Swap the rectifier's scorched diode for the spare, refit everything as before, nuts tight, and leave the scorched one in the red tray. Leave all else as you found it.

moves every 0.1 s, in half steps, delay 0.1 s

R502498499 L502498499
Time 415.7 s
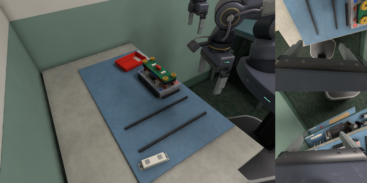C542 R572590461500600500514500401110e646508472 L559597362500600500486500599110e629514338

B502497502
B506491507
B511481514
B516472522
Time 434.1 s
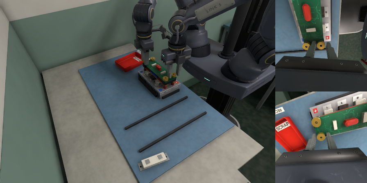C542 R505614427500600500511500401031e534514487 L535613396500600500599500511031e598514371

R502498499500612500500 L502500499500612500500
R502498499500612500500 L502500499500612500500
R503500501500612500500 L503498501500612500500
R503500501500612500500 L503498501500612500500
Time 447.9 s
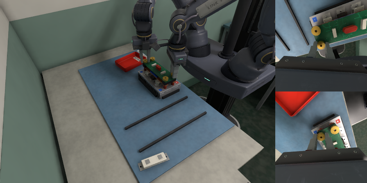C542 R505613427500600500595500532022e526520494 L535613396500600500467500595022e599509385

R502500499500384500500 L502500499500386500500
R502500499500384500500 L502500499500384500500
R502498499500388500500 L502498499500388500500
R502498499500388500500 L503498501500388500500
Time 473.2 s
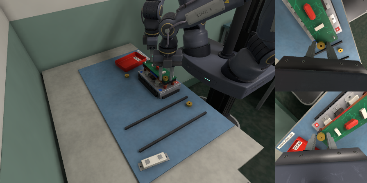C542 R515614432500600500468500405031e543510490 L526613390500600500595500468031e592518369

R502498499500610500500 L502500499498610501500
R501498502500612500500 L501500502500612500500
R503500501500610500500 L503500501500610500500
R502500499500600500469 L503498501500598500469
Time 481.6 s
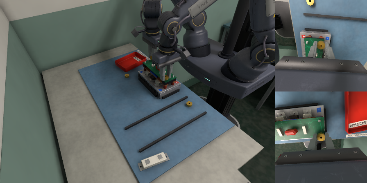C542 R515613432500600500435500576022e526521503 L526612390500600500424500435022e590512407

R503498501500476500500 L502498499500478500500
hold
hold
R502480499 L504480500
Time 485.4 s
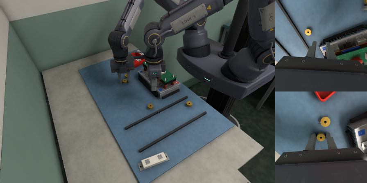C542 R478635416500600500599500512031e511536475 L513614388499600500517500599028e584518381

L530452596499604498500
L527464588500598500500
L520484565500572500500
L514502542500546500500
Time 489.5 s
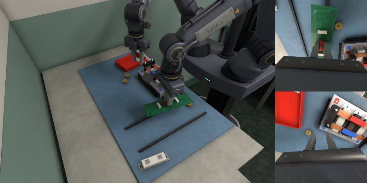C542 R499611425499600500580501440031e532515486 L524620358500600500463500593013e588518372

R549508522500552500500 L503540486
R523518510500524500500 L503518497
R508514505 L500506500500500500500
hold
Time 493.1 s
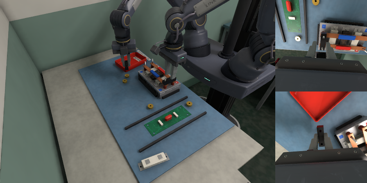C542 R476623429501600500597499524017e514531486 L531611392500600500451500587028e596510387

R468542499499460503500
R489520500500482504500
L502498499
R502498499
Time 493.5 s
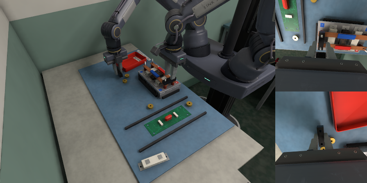C542 R469631429500600500587500549017e510535485 L531612393500600500451500587028e596510387

hold
hold
hold
R502508499 L502510499
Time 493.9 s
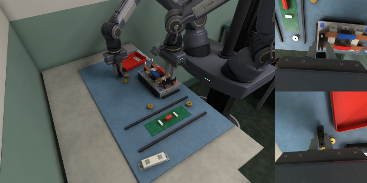C542 R469631429500600500587500549017e510535485 L531612393500600500451500587028e596510387

R502520499 L503520501
R503518501 L503524501
R503510501500500500513 L502524499
L502518499
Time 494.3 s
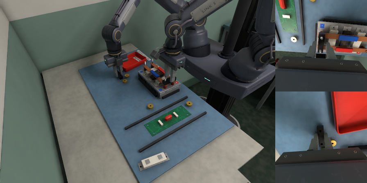C542 R469634429500600500587500549017e509537484 L531617393500600500451500587028e593511387

R502500499 L502510499
hold
hold
L503498501500500500472
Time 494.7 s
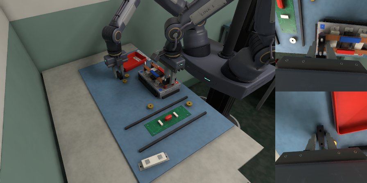C542 R469635429500600500587500549030e509537484 L531618393500600500451500587028e593512387

hold
L502500499
L502500499
hold
hold
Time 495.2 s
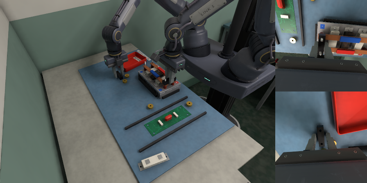C542 R469635429500600500587500549030e509537484 L531618393500600500451500587017e593512387

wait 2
R503480501 L502480499
R504460500500500500496 L502460499
R516436496 L503446501
R533422492 L497444499500506500500
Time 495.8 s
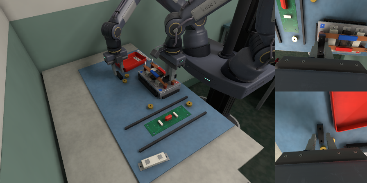C542 R470627429500600500587500549030e512533486 L531611393500600500451500587017e597510387

R562422483 L479460484500530500500
R591430474 L455480466500560500500
R608450470 L434510450500586500500
R617466471 L418532441498604501500
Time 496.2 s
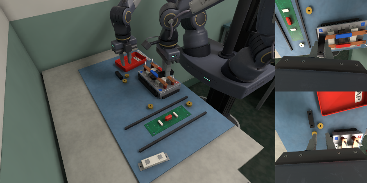C542 R488612424499600500587501549026e522523487 L521607387500600500490500599017e591513382

R621480469 L413550439499614503500
R623490468e527480492 L413560439501614502500
R619504470 L420570441501606502500
R609514472 L427576449499596503500
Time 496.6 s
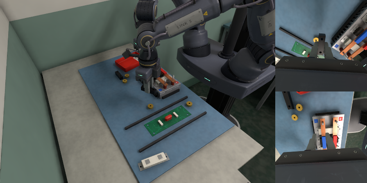C542 R514610417499600500587501549026e530517486 L502620373501600501568499574017e574530371

R578520479 L453564466499564503500
R543522490 L479544484499530503500
R520514497 L492522497499512503500
R506504500
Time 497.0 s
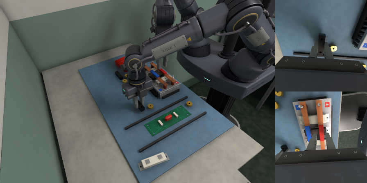C542 R525614414500600500587500549026e530517482 L495631368500600500587500549017e567539368

R503500501 L503500501
hold
L503500501
R500510500 L503510501
R503520501 L503520501
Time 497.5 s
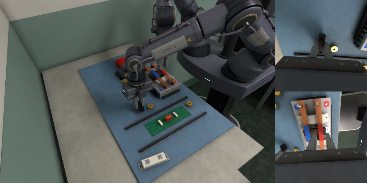C542 R525615414500600500587500549026e530517481 L495631368499600500587501549017e567539368

R503524501 L502518499
R502520499 L500510500500500500513
R500514500
R501508502
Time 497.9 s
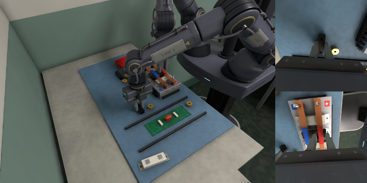C542 R525620414500600500587500549026e528518479 L495635368500600500587500549017e566541368

hold
R503500501
R503500501500500500474
hold
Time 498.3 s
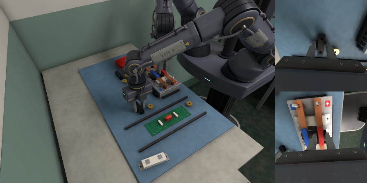C542 R525620414500600500587500549026e528518479 L495635368500600500587500549030e566541368

hold
hold
hold
hold
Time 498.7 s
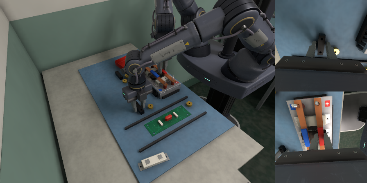C542 R525621414500600500587500549015e528518479 L495635368500600500587500549030e566541368

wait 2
R502490499
R500482500
R500476500
R503474501
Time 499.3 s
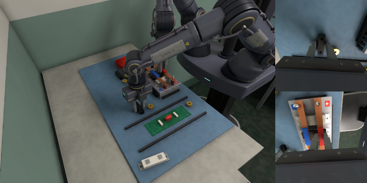C542 R525618414500600500587500549015e529518480 L495635368500600500587500549030e566541368

R502482499
R502492499
hold
hold
R503486501
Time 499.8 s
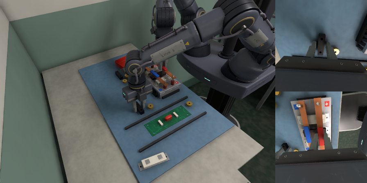C542 R525615414500600500587500549015e530517481 L495635368500600500587500549030e566541368

R503472501
R501464502
R496462501
R471470498
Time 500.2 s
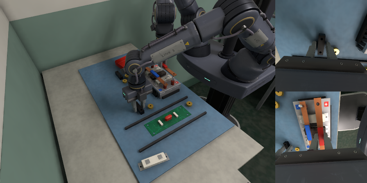C542 R525610414500600500587500549015e532515484 L495635368500600500587500549030e566541368

R440482495
R410504494
R391524494 L502496499
R386536494 L503482501
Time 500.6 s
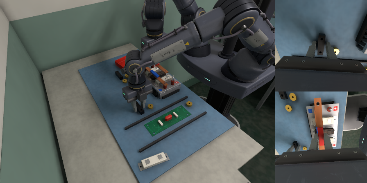C542 R510608413500600501587499549015e526520482 L495635368500600500587500549030e566541368

R384542493 L505462507500500500496
R388548493 L516444532
R393554494 L535436564
R400560495 L548438593
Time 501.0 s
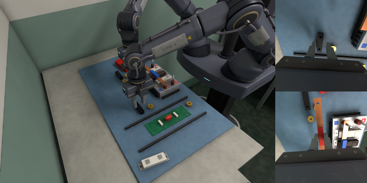C542 R484618411501600501587499549015e514532476 L497626373499600500587500549030e571533371

R415562496 L556448609
R445552495 L561458620
R476534498 L559470617
R493516498 L549484595
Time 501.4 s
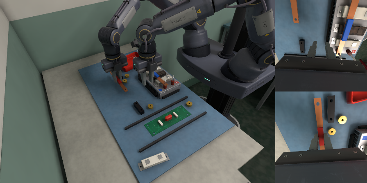C542 R468630411500600500587499549015e507542471 L509616397499600500587501549026e579521380

L535496564
L519500533
hold
hold
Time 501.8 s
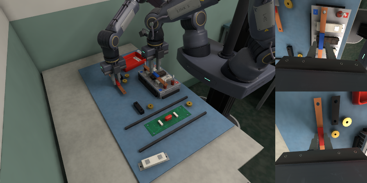C542 R468632411500600500587500549015e507542471 L516614409499600500587501549026e581519383

hold
R504510500 L502510499
R504520500 L502518499
R503518501 L502522499
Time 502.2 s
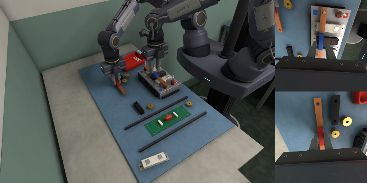C542 R468634410500600500587500549015e507543471 L515616409500600500587500549026e580520383

R502510499500500500511 L502520499
L503514501
L503508501
hold
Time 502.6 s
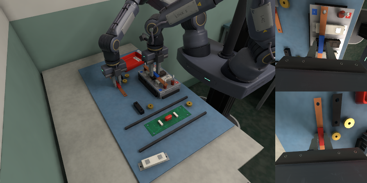C542 R468636411500600500587500549015e506544470 L516620409500600500587500549026e578521383

hold
L502498499500500500474
hold
hold
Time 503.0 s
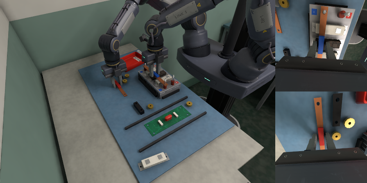C542 R468636410500600500587500549026e506544470 L515620409500600500587500549024e578521383

hold
hold
hold
L502492499
L502482499
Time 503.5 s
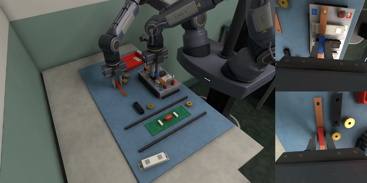C542 R468636410500600500587500549026e506544470 L515620408500600500587500549015e578521383

L502474499
L503474501
L503482501
hold
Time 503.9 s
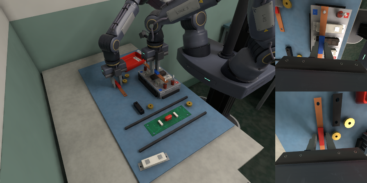C542 R468636410500600500587500549026e506544470 L516615408500600500587500549015e580520383

hold
hold
L500486500
R503496501 L500472500
R503482501 L503464501
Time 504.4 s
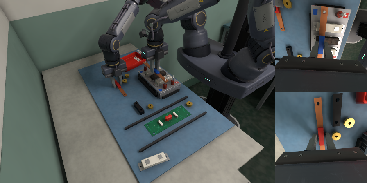C542 R468636410500600500587500549026e506544470 L515614408500600500587500549015e581519383

R506464500500504500507e504492509 L505462496500496500500
R532450501500526500500e518470513 L520464473500482500500
R563446502500552500500 L535472446500464500500
R594448501500576500500 L552490416500444500500
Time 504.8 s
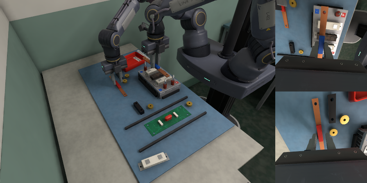C542 R472628411500600500593500537026e511536473 L518606405500600500582500557015e588516381

R612458502500594500500 L561512396500432500500
R617468503500600500500 L564528392500428500500
R617474503500602500500 L563532395500428500500
R617478503500602500500 L562536398500430500500
